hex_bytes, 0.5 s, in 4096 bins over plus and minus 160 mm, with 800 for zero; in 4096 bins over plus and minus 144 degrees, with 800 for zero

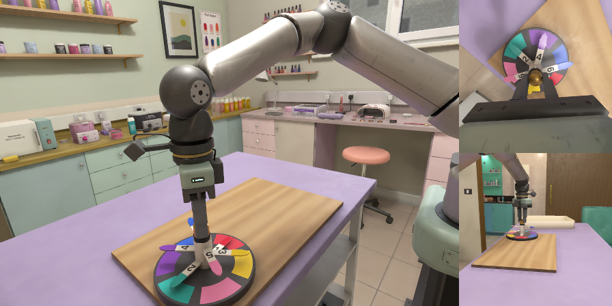R -66 244 379, -1 100 0, -22 0 98, 27. Camera 351, -2 30 95, 100 6 0

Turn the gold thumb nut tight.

8008058027FF801B2FFFF
